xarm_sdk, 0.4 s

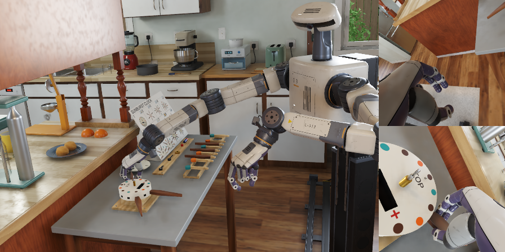R 778 -280 856, -1 -20 -98, 100 -9 1, 20, tips 14 29 125, 24 64 125, 6 65 126, -10 43 56, -22 42 51. L 502 270 1018, 0 0 -100, -100 -1 0, 32, tips 15 -24 124, 24 -70 125, 6 -70 125, -10 -40 66, -21 -39 59. Base. Camera 971 1362 1593, -26 -92 -30, -95 29 -8
right.set_servo_cartesian([777.9, -280.1, 856.5, 179.6, 11.3, 85.0])
right.set_gripper_position(181)
right.move_thumb(14.5, 29.1, 124.5)
right.move_index(23.7, 64.4, 125.5)
right.move_middle(5.9, 64.7, 125.6)
right.move_ring(-10.2, 42.7, 56.0)
right.move_little(-21.9, 41.5, 51.2)
left.set_servo_cartesian([501.7, 270.4, 1017.6, -179.9, -0.1, -89.5])
left.set_gripper_position(279)
left.move_thumb(14.9, -23.6, 124.2)
left.move_index(24.1, -69.9, 125.2)
left.move_middle(6.4, -70.3, 125.5)
left.move_ring(-9.7, -39.9, 66.2)
left.move_little(-21.0, -38.7, 59.3)
base.move(0.0, 0.0, 0.0)

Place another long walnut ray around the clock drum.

right.set_servo_cartesian([777.9, -279.3, 856.3, 179.6, 11.3, 85.1])
right.set_gripper_position(294)
right.move_thumb(14.5, 22.6, 124.7)
right.move_index(23.7, 71.1, 125.6)
right.move_middle(6.3, 71.5, 125.8)
right.move_ring(-10.2, 40.7, 58.5)
right.move_little(-21.9, 40.5, 53.7)
left.set_servo_cartesian([501.6, 270.6, 1017.5, -179.9, -0.1, -89.5])
left.set_gripper_position(284)
left.move_thumb(15.0, -23.2, 124.3)
left.move_index(24.1, -69.4, 125.2)
left.move_middle(6.5, -69.6, 125.4)
left.move_ring(-9.7, -39.9, 66.3)
left.move_little(-21.6, -38.7, 59.3)
